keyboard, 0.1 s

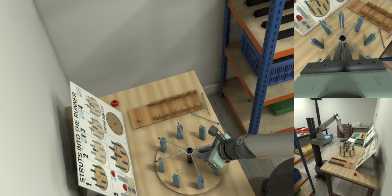R 54 1209 676, -61 72 34, 48 0 88, 11. Base. Camera 1313, -9 79 61, 99 11 0

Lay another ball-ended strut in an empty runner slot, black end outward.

> d1 r4 w4 e1 z7
